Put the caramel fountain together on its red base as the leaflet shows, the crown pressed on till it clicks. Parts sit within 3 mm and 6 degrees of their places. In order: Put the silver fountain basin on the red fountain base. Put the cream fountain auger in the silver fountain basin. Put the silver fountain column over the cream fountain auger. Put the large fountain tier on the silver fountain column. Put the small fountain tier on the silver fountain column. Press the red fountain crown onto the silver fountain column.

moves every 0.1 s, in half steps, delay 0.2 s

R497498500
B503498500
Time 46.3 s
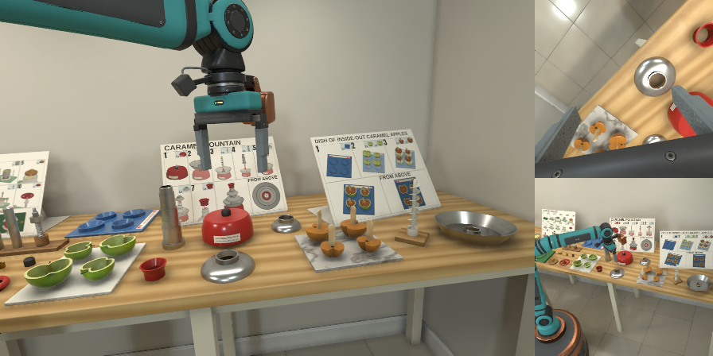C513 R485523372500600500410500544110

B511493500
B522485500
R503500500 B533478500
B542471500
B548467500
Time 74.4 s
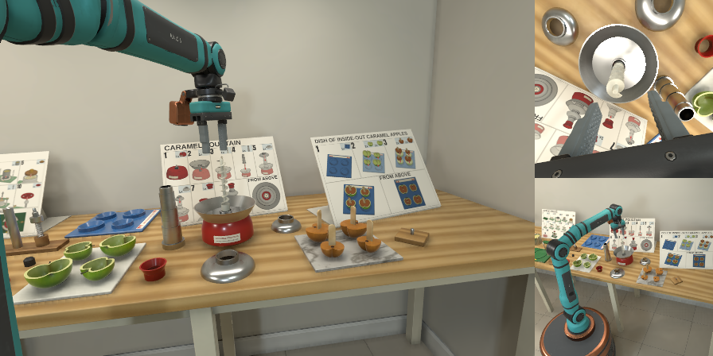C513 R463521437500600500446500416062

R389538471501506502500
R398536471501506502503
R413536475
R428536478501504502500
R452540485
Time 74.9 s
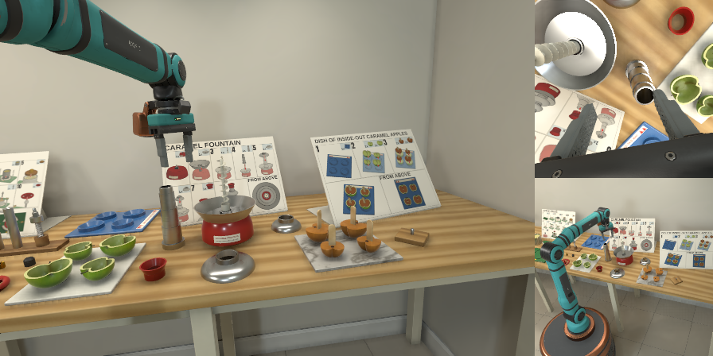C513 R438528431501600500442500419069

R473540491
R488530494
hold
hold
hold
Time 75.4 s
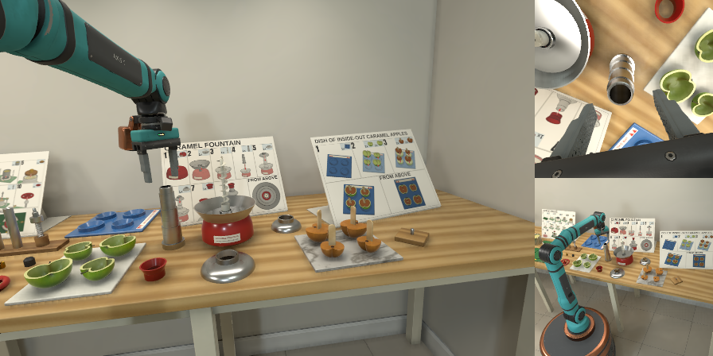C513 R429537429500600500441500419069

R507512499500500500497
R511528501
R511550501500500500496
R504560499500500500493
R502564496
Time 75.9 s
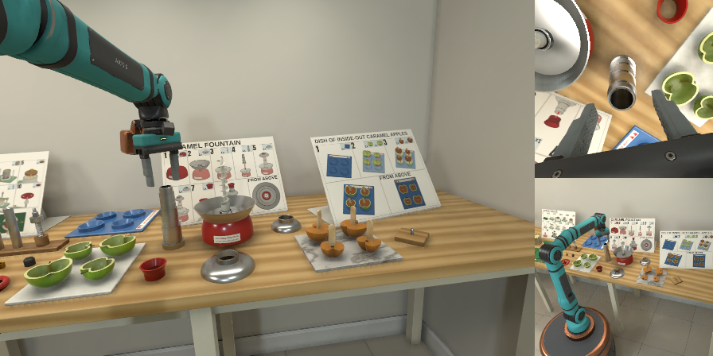C513 R430540429500600500441500419062

R500556497
R500544497
R500530497
R500516497
R502506499500500500497
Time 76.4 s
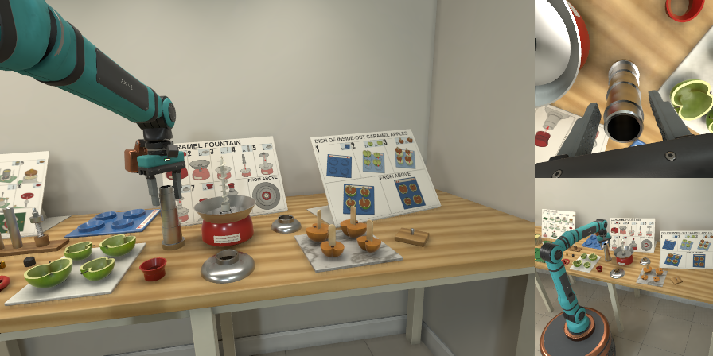C513 R431553429500600500441500419059

R502500499500500500497
hold
hold
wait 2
R499498498500500500473
hold
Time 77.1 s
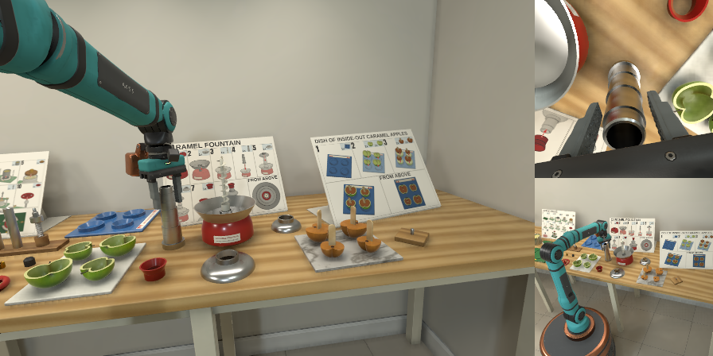C513 R431555429500600500441500419056

hold
hold
R500488497
R500472497
R500448497
R500424497
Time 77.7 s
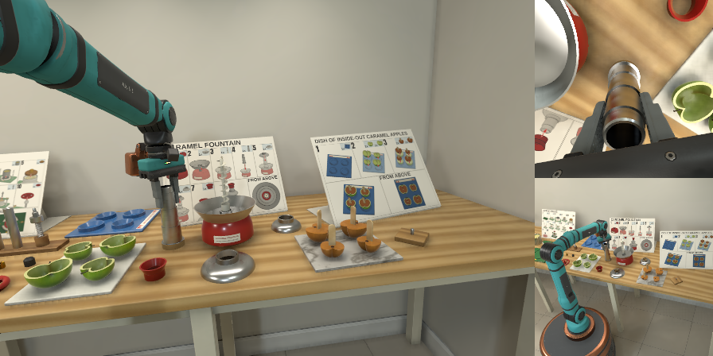C513 R431554429500600500441500419039

R500402497
R502384499
R506374501
R515370503
R531372506
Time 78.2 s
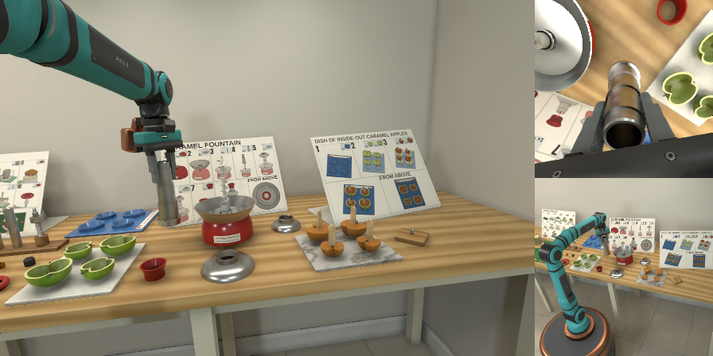C513 R431535429500600500441500419039

R549376510
R565386514
R579394519
R587402520
R590410520
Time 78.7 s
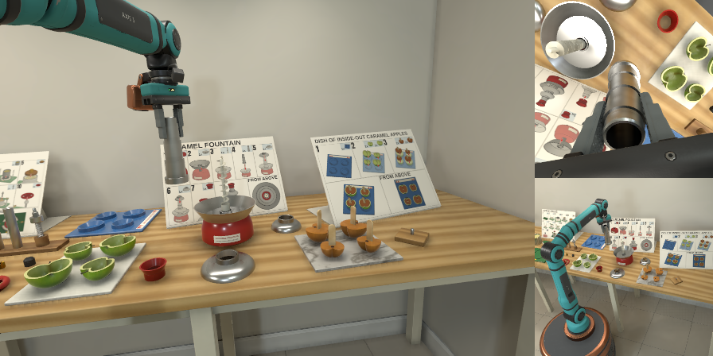C513 R440508432500600500441500419039

R589426519
R586444518
R578468517
R567492516
R547512511
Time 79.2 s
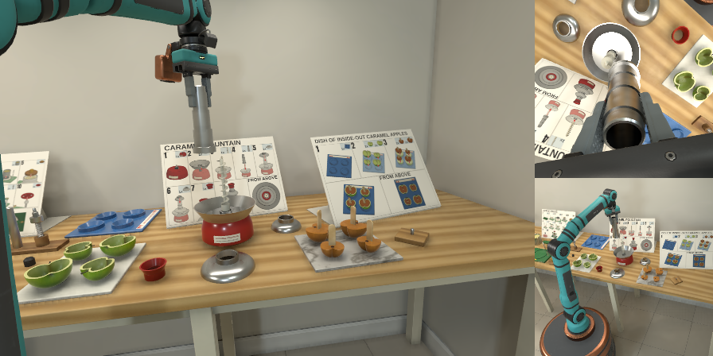C513 R460490437500600500441500419039

R527522504
R510520500
R503512498
hold
R500498497
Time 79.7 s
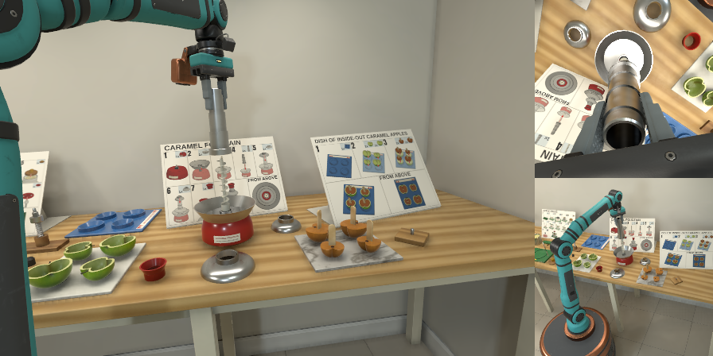C513 R468494439500600500441500419039

hold
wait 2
R499512498
R499528498
R499548498
R499558498
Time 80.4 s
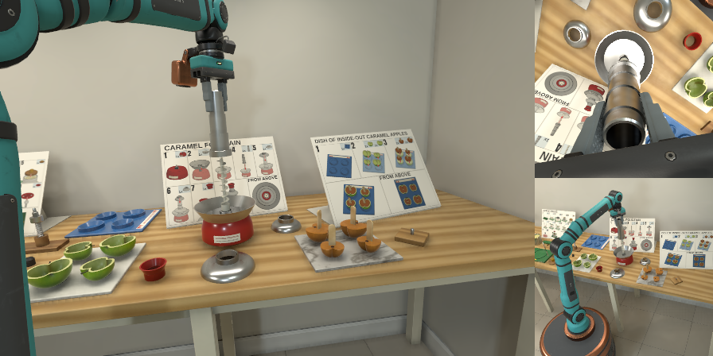C513 R468495439500600500441500419039

R500566497
R500570497
R499570496
R499570496
R499570498
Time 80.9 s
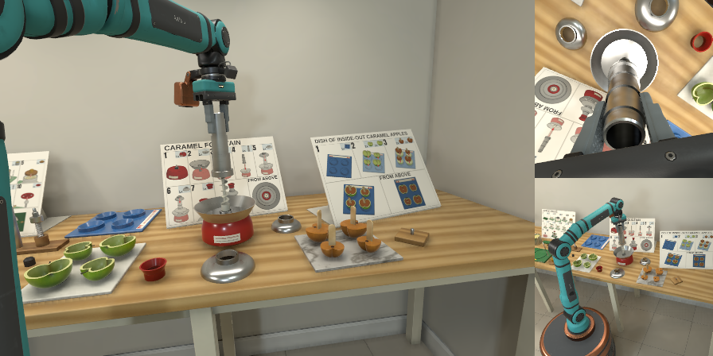C513 R468510439500600500441500419039

R500568497
R500562497
R500552497
R499540498
R499528498
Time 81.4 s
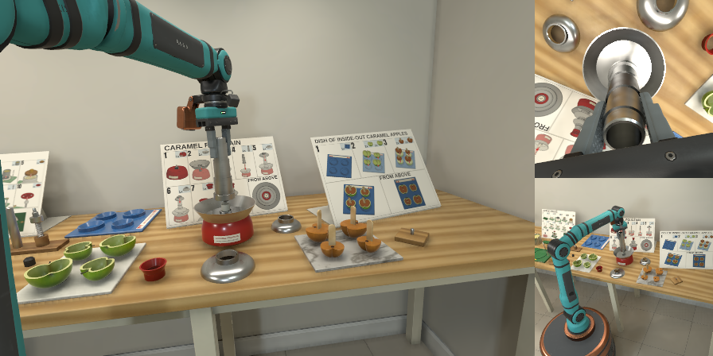C513 R468526439500600500441500419039

R500514497
R500504497
hold
hold
hold
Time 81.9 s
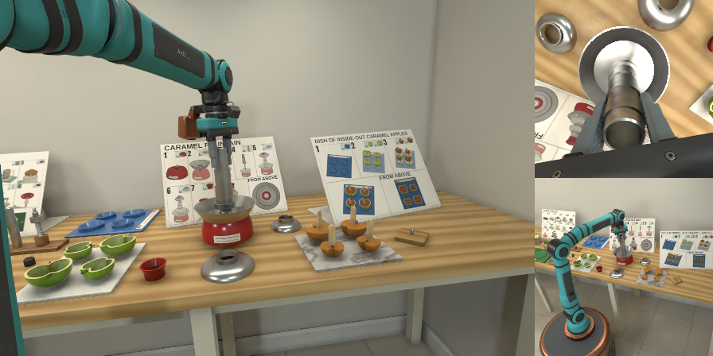C513 R468532439500600500441500419039

R500500497
R500506497
R500508497
R499510498
R499508498
R500510497
R500510497
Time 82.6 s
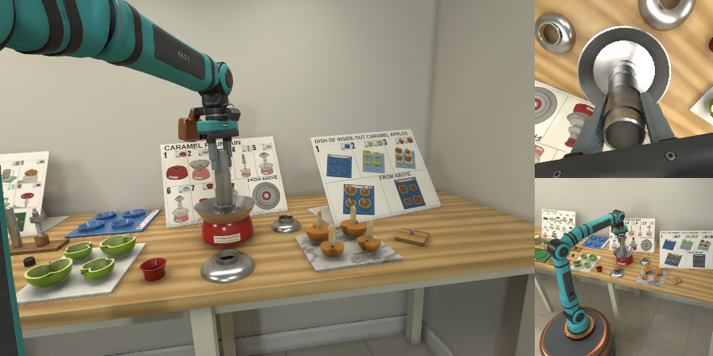C513 R468534439500600500441500419039

R500510497
R499508498
R502506499
R500504497
hold
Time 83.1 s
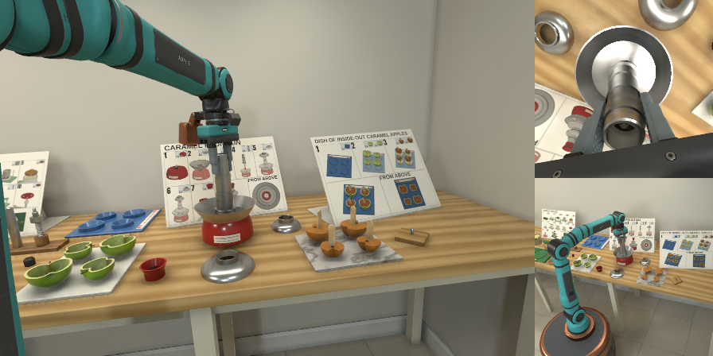C513 R468537439500600500441500419039

hold
hold
R500496497500500500500
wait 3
R499498498500500500515
hold
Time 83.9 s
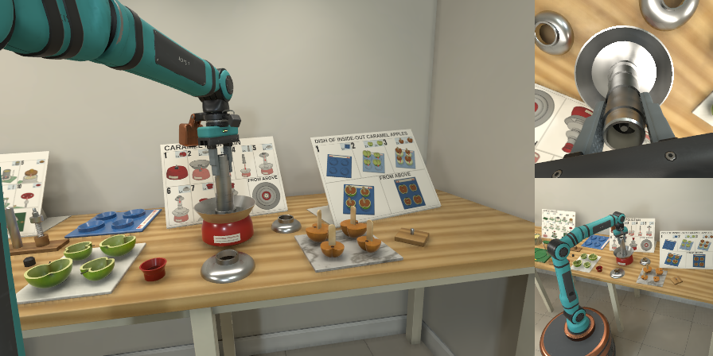C513 R468537439500600500441500419039

hold
hold
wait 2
R500482497
R502464499500500500504
R502438499
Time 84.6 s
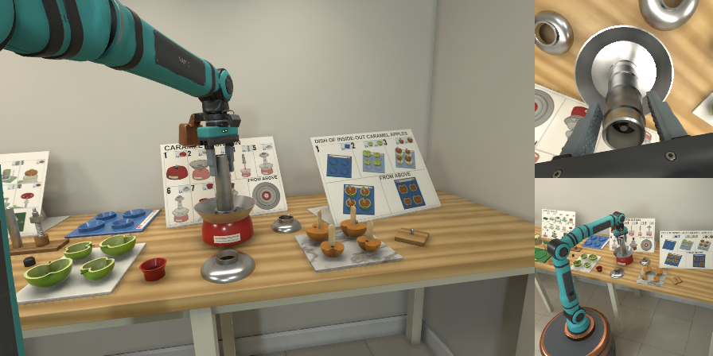C513 R468537439500600500441500419054

R502422496501500502507
R504418479504500505500
R509432457506500508503
R516480431510500513500
R520530413514500517504
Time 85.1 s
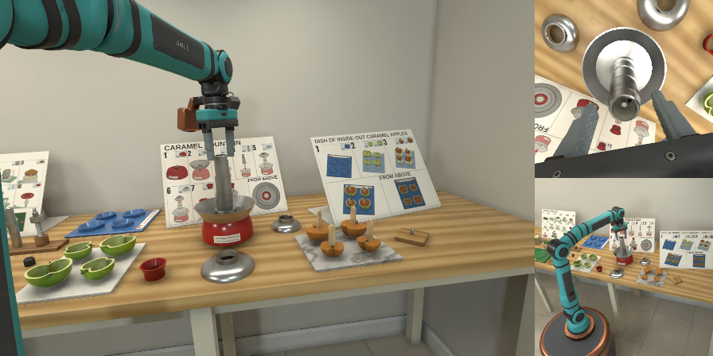C513 R468524438499600501441500419065

R524566402513500520500
R524574399513500520504
R525574400513500520500
R524574399515500519504
R524572399515500519500
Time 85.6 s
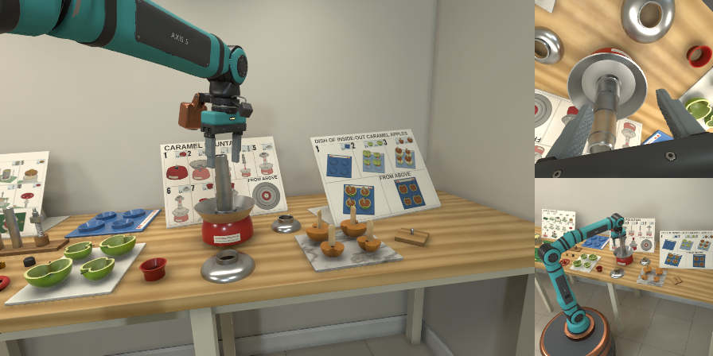C513 R473530420486599510441500419076

R523572400515500519503
R520572413515500519500
R518572427511500517500
R513572446507500512500
R508570463
